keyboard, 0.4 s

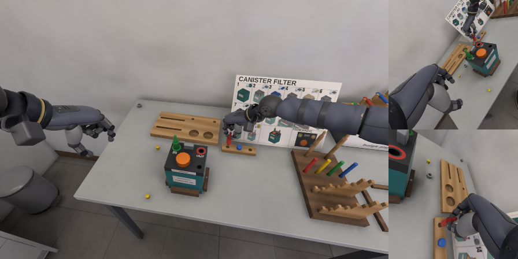R 148 522 473, 0 100 0, -78 0 63, 2, tips 15 34 124, 16 57 126, 6 44 69, -10 40 61, -21 40 55. L -236 329 267, 0 100 0, -57 0 -82, 28, tips 15 -17 124, 15 -77 125, 7 -44 74, -10 -40 66, -21 -39 59. Base. Head -6 46. Camera 621, 0 72 70, 100 0 0

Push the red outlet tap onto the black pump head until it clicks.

R> a36 r65 s35 x2 middle 0 0 -3 ring 0 0 -3 little 0 1 -2
